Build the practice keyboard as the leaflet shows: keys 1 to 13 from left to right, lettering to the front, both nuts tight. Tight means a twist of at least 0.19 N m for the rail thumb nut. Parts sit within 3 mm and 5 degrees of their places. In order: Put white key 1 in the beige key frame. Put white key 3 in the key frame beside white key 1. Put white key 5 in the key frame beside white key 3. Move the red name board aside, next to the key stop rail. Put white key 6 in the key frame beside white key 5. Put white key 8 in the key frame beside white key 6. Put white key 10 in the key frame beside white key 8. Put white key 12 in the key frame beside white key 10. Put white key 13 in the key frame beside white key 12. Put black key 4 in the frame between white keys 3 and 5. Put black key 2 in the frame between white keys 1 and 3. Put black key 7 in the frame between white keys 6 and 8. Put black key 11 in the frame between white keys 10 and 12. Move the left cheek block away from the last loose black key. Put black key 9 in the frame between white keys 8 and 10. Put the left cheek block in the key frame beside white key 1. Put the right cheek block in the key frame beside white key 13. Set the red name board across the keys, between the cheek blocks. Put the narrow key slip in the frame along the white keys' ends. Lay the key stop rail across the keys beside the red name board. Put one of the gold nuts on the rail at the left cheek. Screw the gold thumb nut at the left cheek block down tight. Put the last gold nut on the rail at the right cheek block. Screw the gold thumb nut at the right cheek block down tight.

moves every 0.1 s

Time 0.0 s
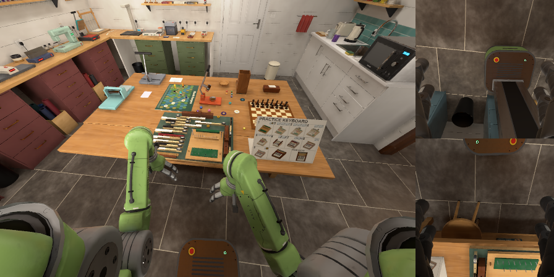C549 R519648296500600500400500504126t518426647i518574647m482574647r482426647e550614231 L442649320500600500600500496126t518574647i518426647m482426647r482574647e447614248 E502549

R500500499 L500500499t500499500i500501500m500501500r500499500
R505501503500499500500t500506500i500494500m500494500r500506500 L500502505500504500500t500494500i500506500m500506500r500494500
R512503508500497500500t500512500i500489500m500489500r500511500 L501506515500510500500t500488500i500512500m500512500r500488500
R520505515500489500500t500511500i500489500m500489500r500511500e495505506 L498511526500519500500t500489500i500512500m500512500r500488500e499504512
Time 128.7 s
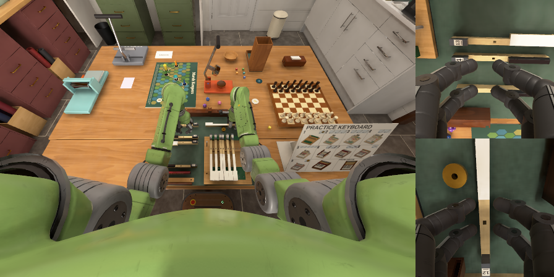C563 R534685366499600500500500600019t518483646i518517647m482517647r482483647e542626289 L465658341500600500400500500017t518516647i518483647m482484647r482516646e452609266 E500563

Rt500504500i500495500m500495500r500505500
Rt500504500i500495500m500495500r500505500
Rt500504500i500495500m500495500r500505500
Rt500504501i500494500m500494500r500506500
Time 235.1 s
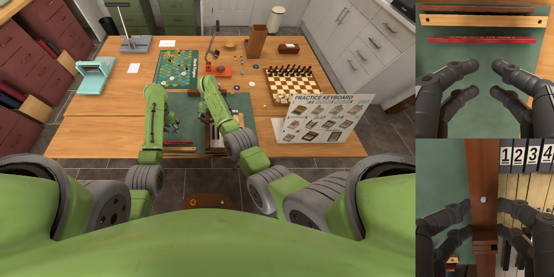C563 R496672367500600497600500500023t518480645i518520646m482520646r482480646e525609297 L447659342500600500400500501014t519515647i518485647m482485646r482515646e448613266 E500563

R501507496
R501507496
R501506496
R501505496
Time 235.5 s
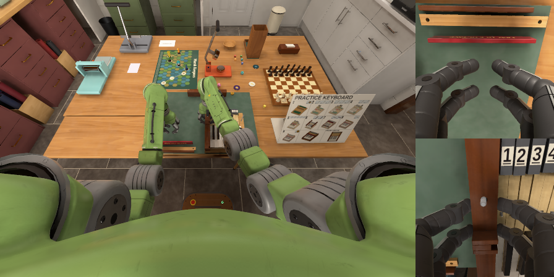C563 R496675367500600497600500500023t518480645i518520646m482520646r482480646e525610297 L447659342500600500400500501014t519515647i518485647m482485646r482515646e448613266 E500563

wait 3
R501500496
hold
R501501496499501499500
R501503496
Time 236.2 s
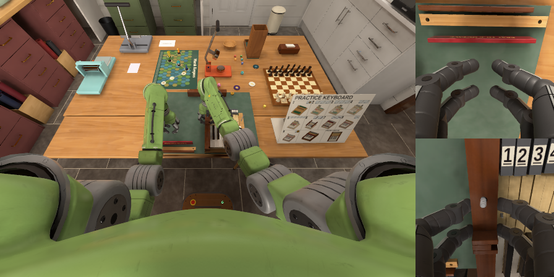C563 R496675367500600497600500500023t518480645i518520646m482520646r482480646e525610297 L447659342500600500400500501014t519515647i518485647m482485646r482515646e448613266 E500563

hold
R501503496
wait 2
R501499499500500500500
Ri500469486m500467482
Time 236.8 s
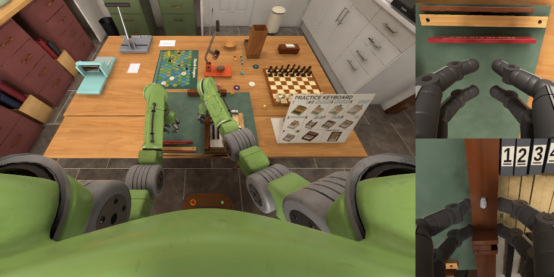C563 R496676368501600498600499500023t518480645i518520646m482520646r482480646e525610297 L447659342500600500400500501014t519515647i518485647m482485646r482515646e448613266 E500563

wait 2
Rt500517493i500476490m500474488r500525489
Rt500506498i500491498m500491497r500509497
Rt500499500i500501500m500501500r500499500
Rt500499500m500501500r500499500
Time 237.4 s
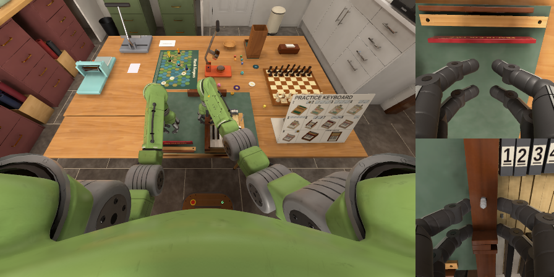C563 R496676368501600498600499500025t518478646i518520646m482521646r482479646e525610297 L447659342500600500400500501014t519515647i518485647m482485646r482515646e448613267 E500563

Rt500499500i500502500m500502500r500499500
Rt500499500i500502500m500502500r500499500
hold
Ri500502500
hold
Ri500501500
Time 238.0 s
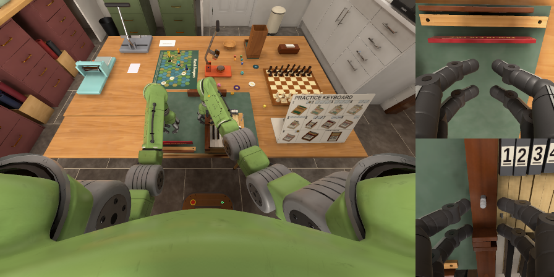C563 R496676368501600497600499500030t518477646i518523646m482523647r482477647e525610297 L447659342500600500400500501014t519515647i518485647m482485646r482515646e448613267 E500563

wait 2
R501494497
R501489496
R501483497
R501480498t500501500
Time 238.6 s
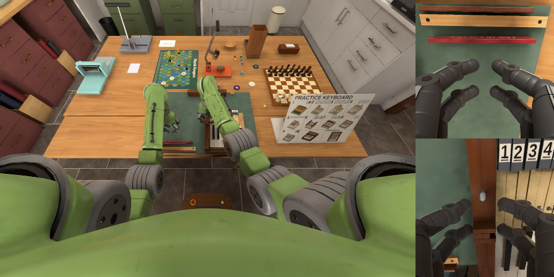C563 R496672367500600498600500499030t518477646i518523646m482523647r482476647e525609296 L447659342500600500400500501014t519515647i518485647m482485646r482515646e448613266 E500563

R501481499
R500485499t501500500i500501500m500501500r500499500
R500492499t500499500m500502500
Rt500498501i500502501
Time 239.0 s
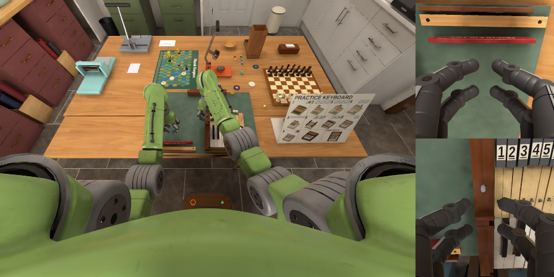C563 R496666367500600498600500499031t519477646i518524646m482524647r482476647e525607296 L447659342500600500400500501014t519515647i518485647m482485646r482515646e448613267 E500563

R501499499r500499500
hold
hold
B506497500
B515493500
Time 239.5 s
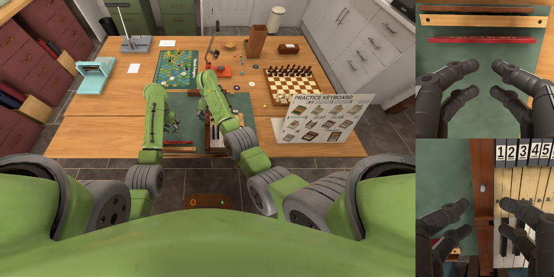C563 R497665367501600498600499499034t518475647i518525647m482525647r482475647e525607297 L448659343500600501400500501014t519515647i518485647m482485646r482515646e448613267 E500563

B527488500
R503502503499500501500 B536484500
B544480500
B549478501
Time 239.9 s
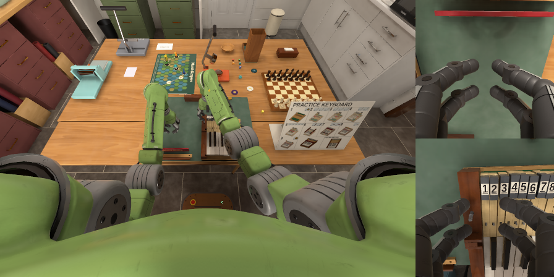C563 R497666367500600497600500499034t518475647i518525647m482525647r482475647e526607298 L448659343500600501400500501014t519515647i518485647m482485646r482515646e448613268 E500563

B551476501
B550477500
B546479500
B540482500
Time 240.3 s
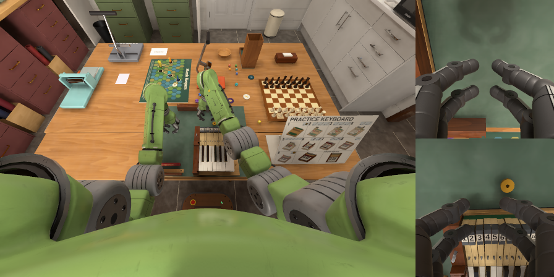C564 R496666366500600497600500500034t518475647i518525647m482525647r482475647e524607296 L447659342500600500400500501014t519515647i518485647m482485646r482515646e447613266 E500563

B532485501
B523490500
B512495500
hold
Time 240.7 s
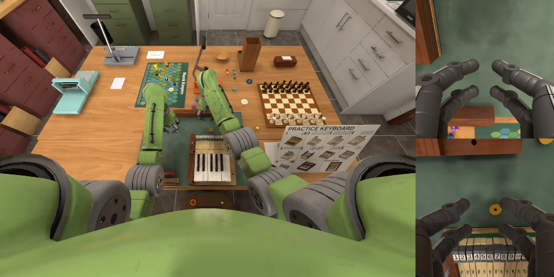C564 R496666365500600497600500500034t518475647i518525647m482525647r482475647e524607294 L447659341500600500400500501014t519515647i518485647m482485646r482515646e447613264 E500563

hold
hold
hold
hold
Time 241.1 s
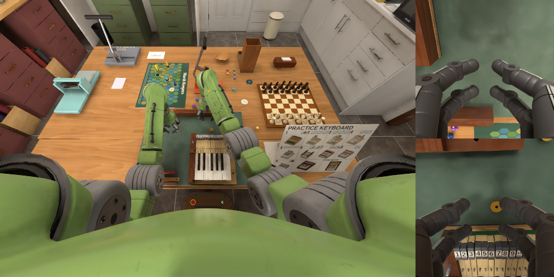C563 R497665367500600497600500500034t518475647i518525647m482525647r482475647e525607298 L448659343500600501400500501014t519515647i518485647m482485646r482515646e448613268 E500563

hold
hold
hold
hold
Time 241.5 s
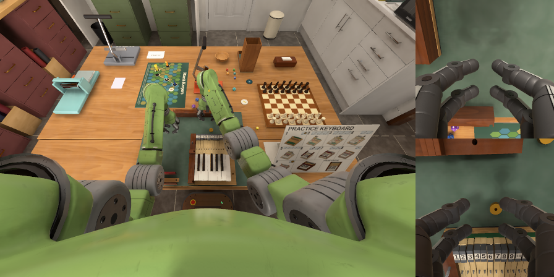C564 R496666366500600497600500499034t518475647i518525647m482525647r482475647e525607296 L447659342500600500400500501014t519515647i518485647m482485646r482515646e448613266 E500563

hold
R503489500
R509479501
R520472503
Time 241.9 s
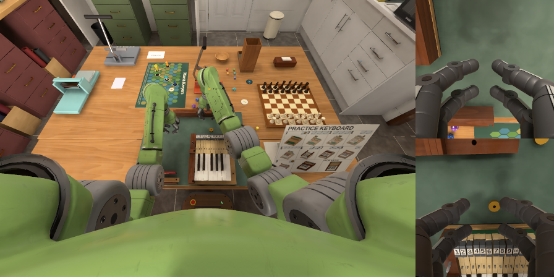C563 R498661367500600497600500500034t518475647i518525647m482525647r482475647e526606297 L448659342500600500400500501014t519515647i518485647m482485646r482515646e448613267 E500563

R533472504 L501498499
R543470506 L503491502
R547470507500500500500 L505485506500501500500t500503500i500497500m500497500r500503500
R549471507 L508487512500507500500t500508500i500491500m500491500r500509500
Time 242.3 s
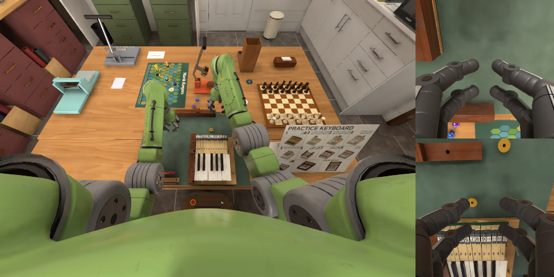C563 R513649370499600498600501500034t518475647i518525647m482525647r482475647e533600297 L448656344500600501400500502015t519516647i518485647m482485646r482515646e448611268 E500563

R550472507 L509495517500515500500t500511500i500488500m500488500r500512500
R550472507500500499500 L512502523500526500500
R550472506 L515506527500533500500
R550473503e521475502 L517508531501537500500
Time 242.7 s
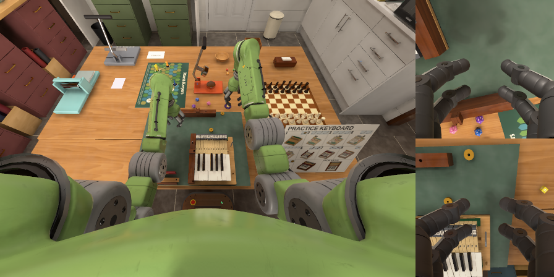C563 R534638373499600498600501500034t518475647i518525647m482525647r482475647e541593299 L453657353500600500406500535037t519526647i518474647m482474646r482526646e449611278 E500563

R551474501501500499500e521475501 L519509534501538500500e504504518
R552475498 L521509536501538500500
R552476496 L521509537500537500500
R552478495500500500500 L520509538501537500500
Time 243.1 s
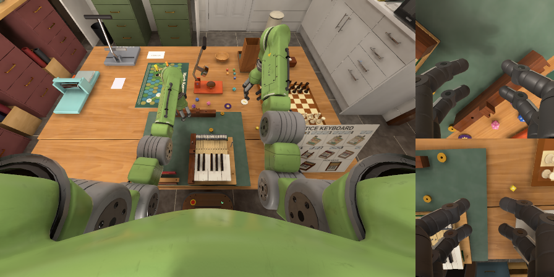C563 R553629373500600499600500500034t518475647i518525647m482525647r482475647e550584298 L460660366500600499433501574038t519527647i518473647m482473646r482527646e453609293 E500563

R552480494 L519510537502537500500
R552481492 L517508532502537500500
R550482490 L514506526502534500500
R544484490 L511505519502526500500
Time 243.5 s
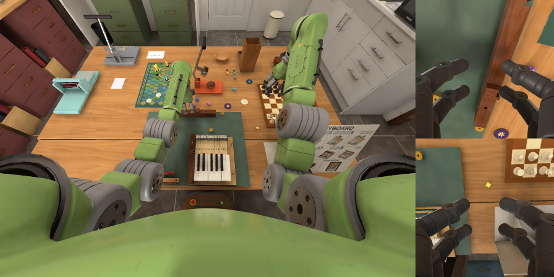C564 R577620370499600500600501500034t518475647i518525647m482525647r482475647e560577297 L468665382500600499485501599038t519527647i518473647m482473646r482527646e457604306 E500563

R536487491 L508506514501517500500
R527490493501500499500 L505509511501508500500
R519493495 L503510508
R509496497e506504504 L501507504e501496505
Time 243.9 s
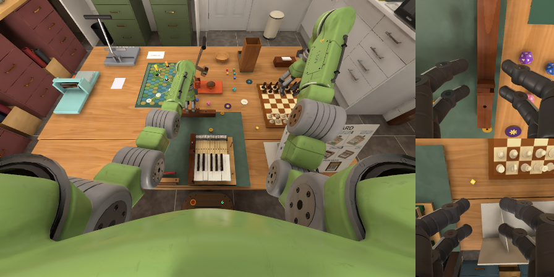C563 R590616368500600500600500500034t518475647i518525647m482525647r482475647e565573297 L471668388500600499500501600038t519527647i518473647m482473646r482527646e458600312 E500563

R502498498 L500502500
hold
hold
hold
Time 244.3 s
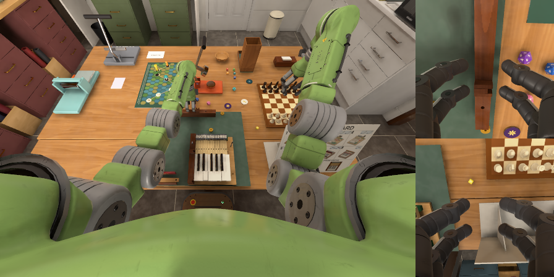C564 R591615368500600500600500500034t518475647i518525647m482525647r482475647e566574297 L471669388500600500500500600038t519527647i518473647m482473646r482527646e459600312 E500563

hold
R498499499
R497499499
hold
